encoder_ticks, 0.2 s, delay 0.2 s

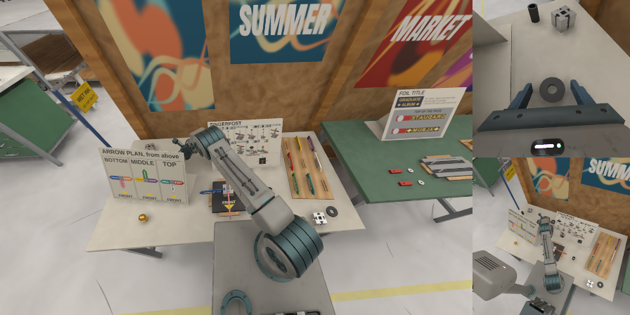R joints -35 77 -3 64 -91 -30 -118, 626 498 25, 18 69 -70, 96 -26 -1, 78. Torso joints 590. Base. Camera -2 147 833, 60 -3 -80, -6 -100 0
1655,2921,2019,2781,1016,1705,703,78,590,0,0,2048

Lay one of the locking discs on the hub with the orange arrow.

1654,2937,2019,2765,1017,1706,705,78,590,0,0,2048
